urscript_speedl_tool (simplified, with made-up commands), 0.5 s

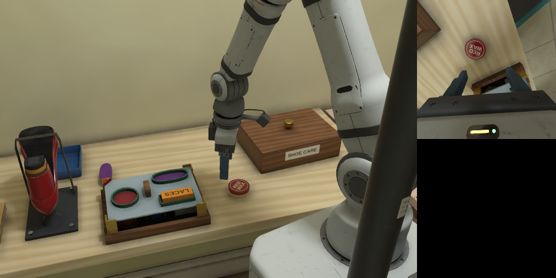R 29 661 909, -3 100 -1, -15 -2 -99, 78. Base. Camera 769, -1 54 84, 100 2 0

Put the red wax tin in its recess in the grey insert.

speedl(in_tool([0.047, -0.040, 0.091, 0.02, 0.04, 0.18]), a=5)
rq_move(74)
set_base([0.000, 0.000, 0.000])
